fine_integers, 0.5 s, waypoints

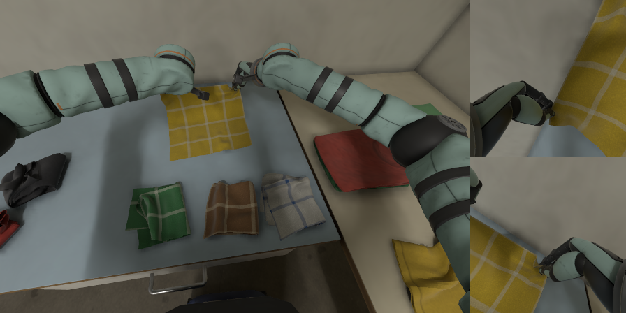R 731 -63 212, 20 34 -92, 97 7 24, 0, tips 14 40 103, 18 45 106, 3 39 103. L 714 140 217, 19 40 -90, -97 -7 -24, 0, tips 12 -42 102, 18 -45 105, 5 -46 105. Base. Head -5 38. Camera 228 -8 568, 57 -7 -82, -8 -100 2
73116,-6334,21194,-20000,-22420,-5998,0,1384,3977,10306,1824,4473,10586,299,3880,10296,71395,13958,21742,-20133,17905,1715,0,1221,-4221,10164,1833,-4487,10520,521,-4580,10549,0,0,0,-870,6644

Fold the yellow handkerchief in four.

70684,-6657,21247,-19616,-22273,-4679,0,1729,6623,8687,1540,2137,9322,411,3348,9938,67729,13433,22695,-20758,18307,2581,0,1669,-6454,8765,1583,-2414,9398,412,-3588,9928,-9,-9,-1,-878,6645
